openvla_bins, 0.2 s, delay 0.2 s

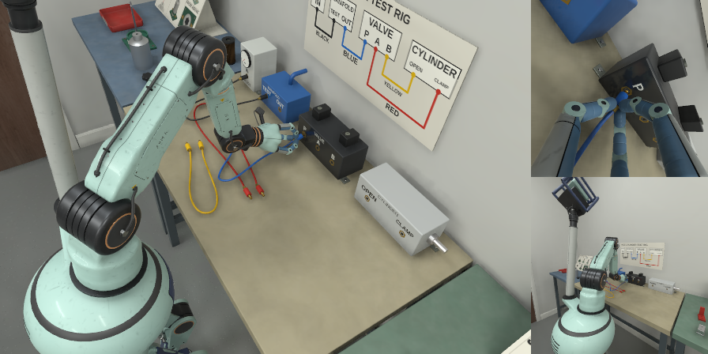R 92 -124 1324, 77 -3 64, 63 18 -76, 6, tips 0 -14 145, 7 4 143, -9 6 144. Base. Camera 924, 2 -68 -73

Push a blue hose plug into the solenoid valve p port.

132 127 129 128 128 128 5 128 125 129 131 130 130 125 130 130 128 128 128
